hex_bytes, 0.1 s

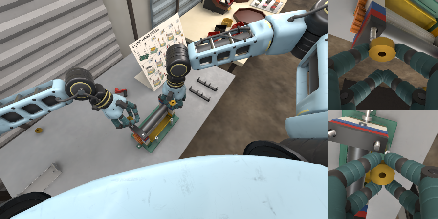R 37 463 279, 0 100 0, 92 0 -40, 2, tips 19 -9 131, 19 9 131, -19 9 131, -19 -9 130. L -124 457 199, 43 90 -6, 14 0 99, 21, tips 19 18 130, 19 -20 130, -19 -5 130, -19 5 130. Base. Camera 674, 0 88 47, 100 0 0

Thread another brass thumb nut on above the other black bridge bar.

8367F0803800800800FC28008008008008008008008008008008008007F37DB81280980C80CF08800800800800800800800800800800800800800800800
